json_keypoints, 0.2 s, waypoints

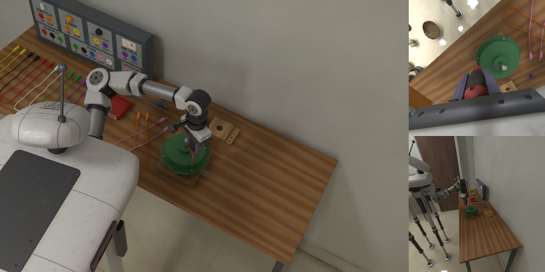R 535 -266 222, 0 -1 -100, 56 83 0, 33. Base. Camera -461 -525 1569, 61 14 -78, 32 -94 8
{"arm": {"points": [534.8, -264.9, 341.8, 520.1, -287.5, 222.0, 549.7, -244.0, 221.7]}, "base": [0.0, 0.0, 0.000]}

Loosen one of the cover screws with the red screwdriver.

{"arm": {"points": [533.7, -263.4, 341.8, 524.3, -268.4, 221.9, 542.5, -259.9, 221.8]}, "base": [-0.1, 0.0, 0.000]}
